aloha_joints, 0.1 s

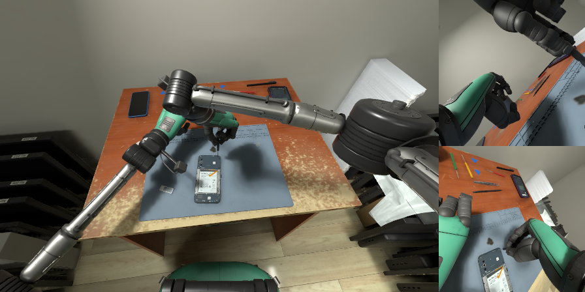R joints 80 10 -83 90 47 -115 121, 481 7 847, -12 2 -99, 64 -76 -9, 0, tips 13 38 125, 21 48 122, 4 53 122, -9 33 67, -19 34 62. L joints 15 30 -27 103 -3 -7 23, 590 99 824, 73 -26 -63, -52 38 -76, 10, tips 17 -29 107, 18 -65 108, 6 -43 74, -10 -40 66, -21 -40 60. Torso joints 217. Base. Head 0 44. Camera 148 0 1258, 60 0 -80, 0 -100 0
[0.258, 0.515, -0.473, 1.792, -0.046, -0.126, 0.405, 0.11, 0.017, -0.029, 0.107, 0.018, -0.065, 0.108, 0.006, -0.043, 0.074, -0.010, -0.040, 0.066, -0.021, -0.040, 0.060, 1.397, 0.177, -1.452, 1.578, 0.819, -2.004, 2.106, 0.00, 0.013, 0.038, 0.125, 0.021, 0.048, 0.122, 0.004, 0.053, 0.122, -0.009, 0.033, 0.067, -0.019, 0.034, 0.062, 0.217, 0.000, 0.000, 0.000, 0.003, 0.766]

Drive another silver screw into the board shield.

[0.260, 0.516, -0.474, 1.794, -0.045, -0.128, 0.406, 0.11, 0.017, -0.028, 0.107, 0.018, -0.065, 0.108, 0.006, -0.043, 0.074, -0.010, -0.040, 0.065, -0.021, -0.040, 0.060, 1.458, 0.144, -1.506, 1.505, 0.945, -2.015, 2.279, 0.00, 0.011, 0.046, 0.122, 0.020, 0.047, 0.122, 0.005, 0.049, 0.120, -0.009, 0.033, 0.067, -0.018, 0.034, 0.063, 0.217, 0.000, 0.000, 0.000, 0.004, 0.766]
